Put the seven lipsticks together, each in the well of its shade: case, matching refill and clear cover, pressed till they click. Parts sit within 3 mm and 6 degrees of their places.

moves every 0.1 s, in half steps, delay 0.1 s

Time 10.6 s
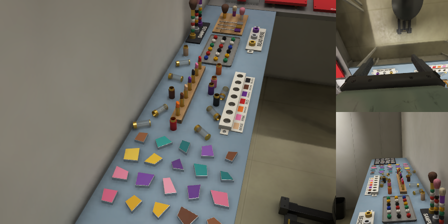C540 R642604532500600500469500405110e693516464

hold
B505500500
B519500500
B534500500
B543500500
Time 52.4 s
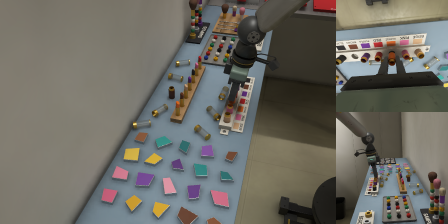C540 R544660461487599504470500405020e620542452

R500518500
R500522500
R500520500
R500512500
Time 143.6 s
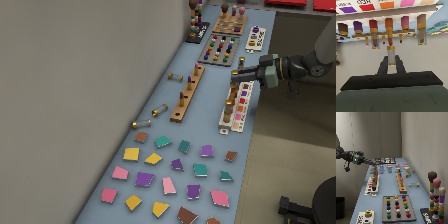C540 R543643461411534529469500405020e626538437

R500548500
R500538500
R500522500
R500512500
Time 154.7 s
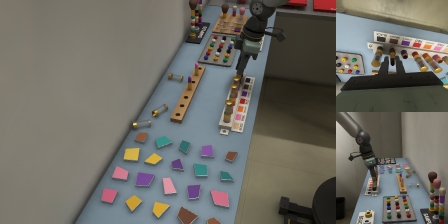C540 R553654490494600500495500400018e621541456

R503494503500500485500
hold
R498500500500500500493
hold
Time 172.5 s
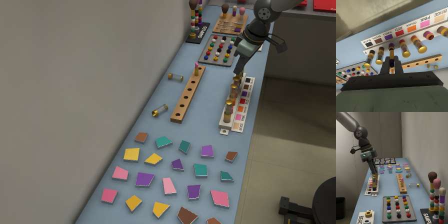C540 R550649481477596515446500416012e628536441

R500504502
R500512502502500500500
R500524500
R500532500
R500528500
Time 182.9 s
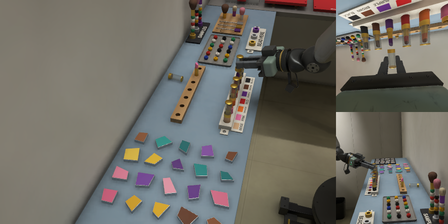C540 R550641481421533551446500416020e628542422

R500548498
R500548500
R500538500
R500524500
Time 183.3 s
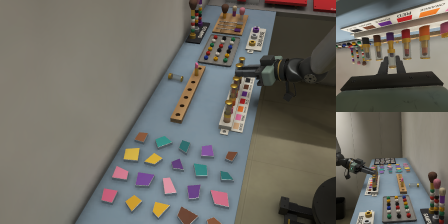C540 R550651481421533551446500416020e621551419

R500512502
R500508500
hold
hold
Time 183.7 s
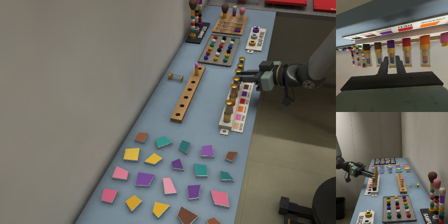C540 R550654481421534551446500416020e620552419

hold
R499508502
R497516503
R499520502
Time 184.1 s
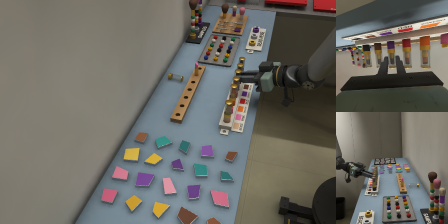C540 R550654481420532551446499416020e619553419

R497522503
hold
R497518503499500494500
R498506500
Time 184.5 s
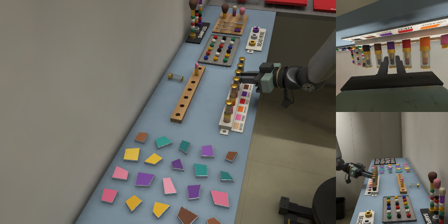C540 R550654481420531551446500416020e618554419

R502492500
R502488500
R502488500
hold
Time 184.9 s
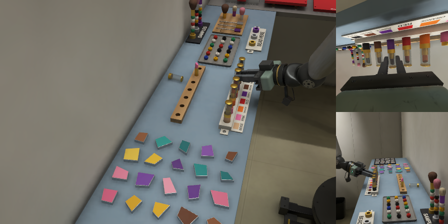C540 R550652481421533551446500416020e620551420

R502498500
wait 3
R502506500
R502512500
R502512500
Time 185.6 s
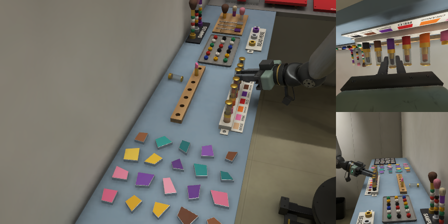C540 R550653481421533551446500416020e620552419

R502506500500500500510
hold
hold
hold
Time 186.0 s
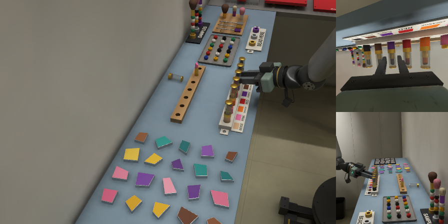C540 R550654481421533551446500416030e619553419

hold
hold
hold
hold
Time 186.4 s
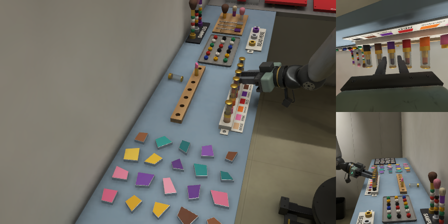C540 R550654481421533551446500416030e619553419

R500470500e520474499
R497442503497500497500e542446510
R477434516490500486500
R454442532483500473500
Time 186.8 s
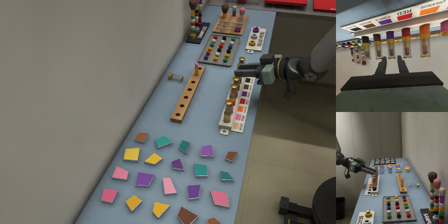C540 R547643483423541549446500416030e626543423

R439466546477500465500
R434492549473500459500
R430512550473500457500
R432518550473500457495
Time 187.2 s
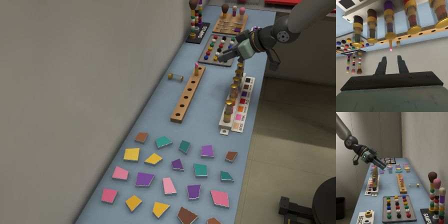C540 R534641493438567540446500416030e626538437

R434526549473500457500
R437530547473500459500
R449530535478500468500
R465528525484500479500
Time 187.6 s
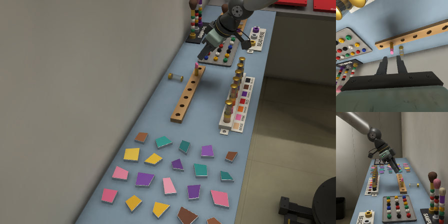C540 R520647503461589525445500416025e613550452

R482522511493500489500
R495518503497500497500
R500510498
R500506500
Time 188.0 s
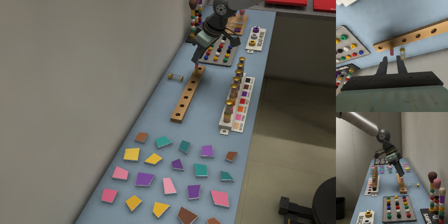C540 R518651505466591522445500416025e609555455

hold
hold
hold
R500524500
R500546500
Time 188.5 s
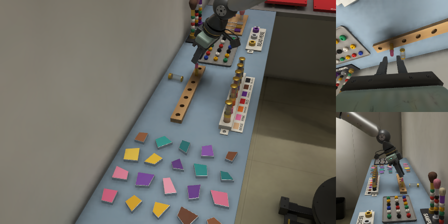C540 R518651505466591522445500416025e608556455

R500544500
R500528498
R500516498
R500510500
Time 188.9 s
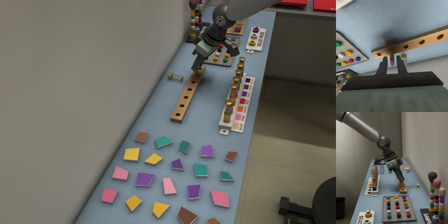C540 R518660504466591522445500416025e606559456

hold
hold
R500500500500498500475
hold
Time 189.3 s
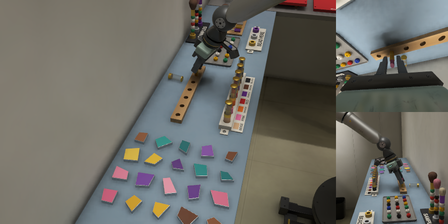C540 R518661504466591522446500416014e606559456

R500500500500500500500
hold
hold
hold
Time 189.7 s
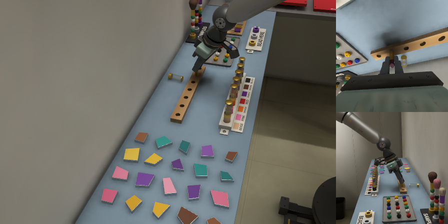C540 R518661504466591522446500416012e606559456

R500472500
R502446493
R518444456
R534458415
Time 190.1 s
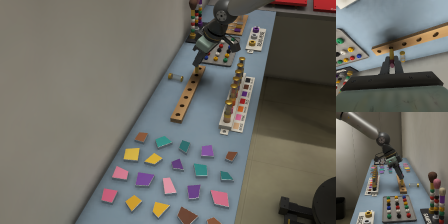C540 R519652501465591522446500416012e610553453

R544466394e544454419
R546474396
R546480394
R546482394
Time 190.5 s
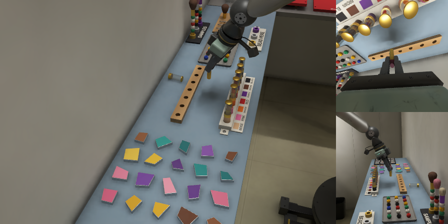C540 R529646477465591522446500416012e621543436

R545486392
R542492397
R534506415
R526520440
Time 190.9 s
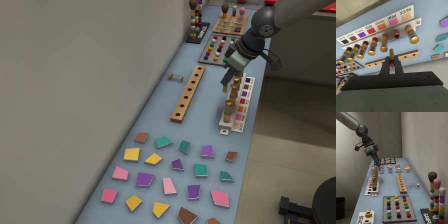C540 R539644455465591522446500416012e631539423

R513522468
R504518491
R500510500
R500504500
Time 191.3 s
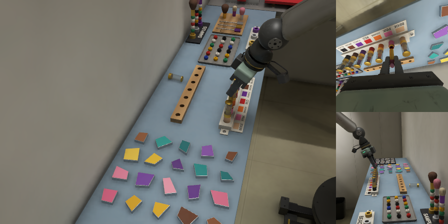C540 R540648451466591522446500416012e631540420

hold
hold
hold
R500506500
R502512500500500498500
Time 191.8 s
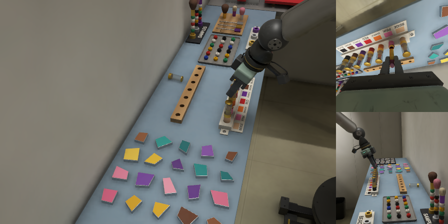C540 R540649451466591522446500416012e631541420

R502524500
R500530500
R500528500
R500520500
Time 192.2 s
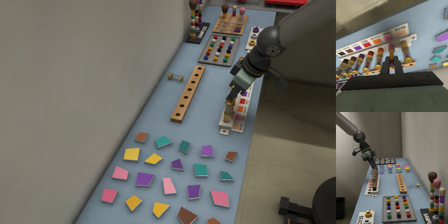C540 R541654451467592522446500416012e628543420

R500512500
R500508500
hold
hold
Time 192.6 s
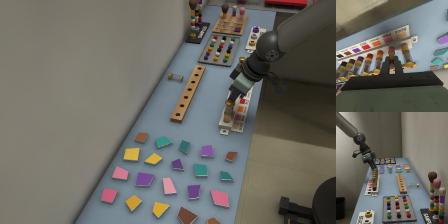C540 R541656451467592522446500416012e627544420

hold
R500500500500500500510
R500500500500500500506
hold
hold
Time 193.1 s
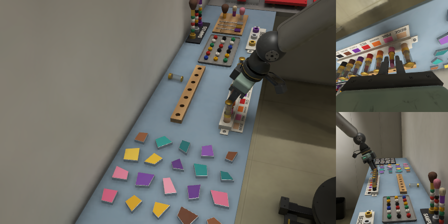C540 R541656451467592522446500416018e627544420

R500496500490500484500
R502488500470500454500
R500484500464500445500
R500486500474500461500
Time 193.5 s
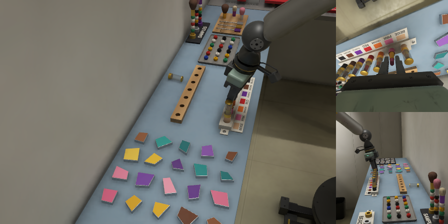C540 R541654451495600504446500416018e620546431

R501492496487500481500
hold
R500500500498500500493
R502500500500500500500
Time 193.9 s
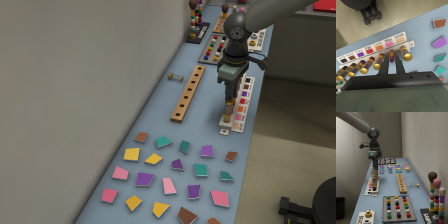C540 R541653451500600500446500416011e617548434

hold
hold
R500504500
R500512500e496508493
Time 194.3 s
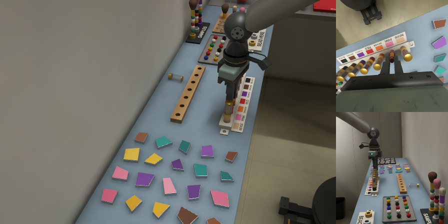C540 R541654451500600500446500416011e617548434

R500520500
R500526500
R500532500
R502536500
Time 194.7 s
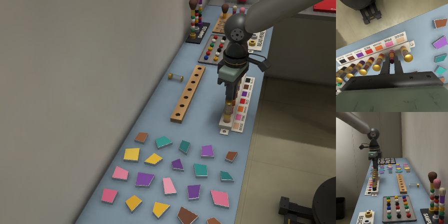C540 R541655451499600500446500416011e616549434

R502538500
hold
hold
R502516500
R502498500
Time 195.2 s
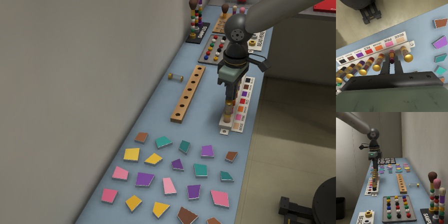C540 R541655451500600500446500416011e616549434

R500494500
R500492500500500500510
hold
hold
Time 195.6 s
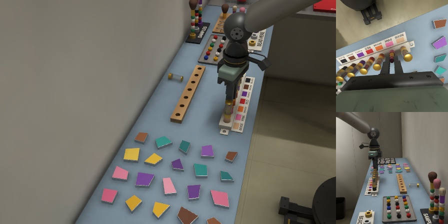C540 R541653451500600500446500416011e617549434

hold
hold
hold
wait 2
R500472500
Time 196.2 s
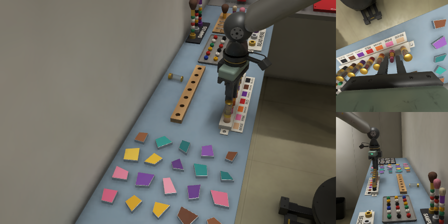C540 R541653451500600500446500416021e617548434

R497448505500506502500
R481454523502540510500
R466478544504574517500
R459494551503588522500
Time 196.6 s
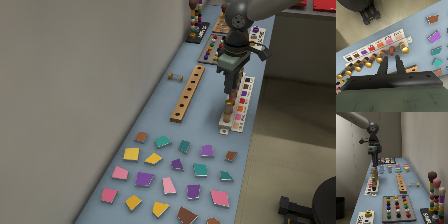C540 R538645454496600502429498429021e619546433

R460502553500590523500e487522481
R458510554496590526500
R456512554494590526500
R458514554491588529500
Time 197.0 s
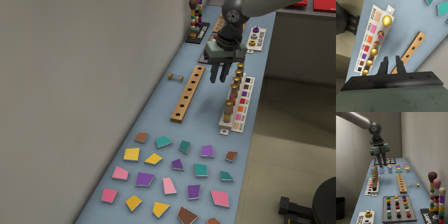C540 R529646466481598509402482491021e615552430

R460516555487586530500
R460516555483586533500
R458516556482586533511
R458518554478584534500
